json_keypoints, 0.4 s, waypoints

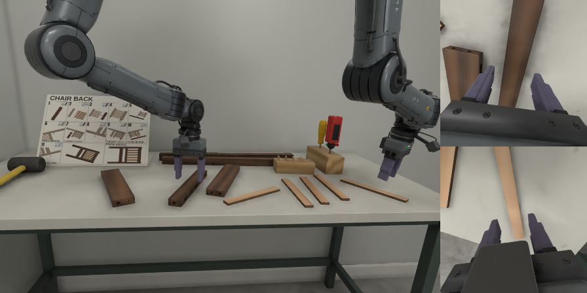R 388 -459 71, 8 11 -99, 79 -61 0, 50. L 215 158 48, 0 0 -100, -1 100 0, 64. Base. Camera -519 -120 349, 94 23 -25, 25 -97 4
{"right": {"points": [378.3, -472.0, 189.7, 360.9, -437.4, 70.9, 416.0, -479.9, 70.8]}, "left": {"points": [214.6, 158.7, 168.2, 214.0, 200.2, 48.1, 215.2, 116.6, 48.3]}, "base": [0.0, 0.0, 0.000]}

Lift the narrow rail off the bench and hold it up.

{"right": {"points": [378.1, -472.1, 190.0, 360.7, -437.3, 71.3, 415.7, -479.9, 71.1]}, "left": {"points": [224.8, 158.7, 150.0, 224.0, 200.6, 30.0, 224.5, 116.9, 30.0]}, "base": [-0.6, -0.3, 0.000]}
